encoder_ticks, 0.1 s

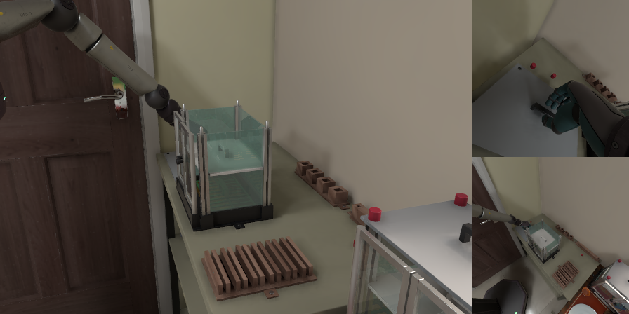R joints -50 84 -32 64 14 9 40, 643 320 37, 1 0 -100, 100 -1 1, 21, tips 15 29 124, 21 65 125, 4 65 125, -12 65 122, -28 67 109. Torso joints 838. Base. Camera 396 -945 506, 27 89 -35, 96 -30 -1
1474,3000,1684,2774,2210,2156,2508,21,15,29,124,21,65,125,4,65,125,-12,65,122,-28,67,109,838,0,0,2048

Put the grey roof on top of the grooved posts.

1476,3004,1686,2768,2210,2157,2508,21,15,29,124,21,65,125,4,65,125,-12,66,122,-28,68,109,838,0,0,2048
